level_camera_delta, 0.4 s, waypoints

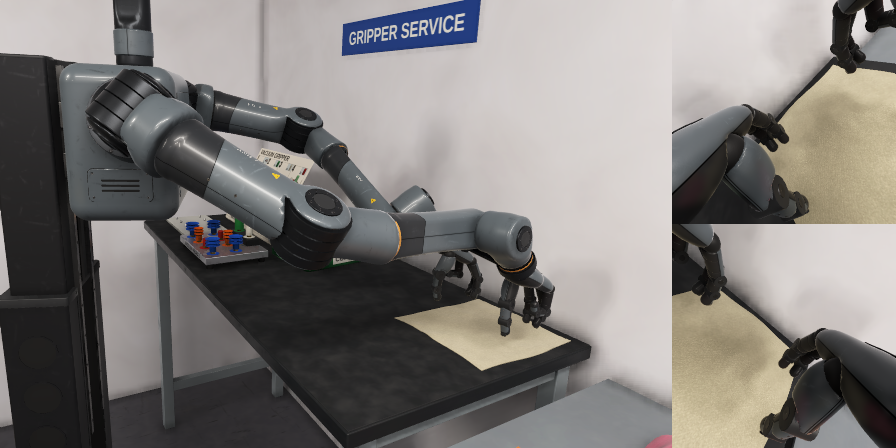R 363 395 891, 0 100 3, 81 -2 58, 63, tips 17 7 124, 27 87 125, 6 87 125, -13 40 67. L 276 398 1045, 1 100 0, -95 1 -30, 68, tips 17 -4 123, 27 -88 124, 6 -89 124, -13 -41 66. Base. Camera 452, 1 24 97, 100 -4 0

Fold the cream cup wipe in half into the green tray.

R512530509500500499499t500500500i500500500m500499500r500500500 L511528509500499499501t500500500i500500500r500500500 B500500500
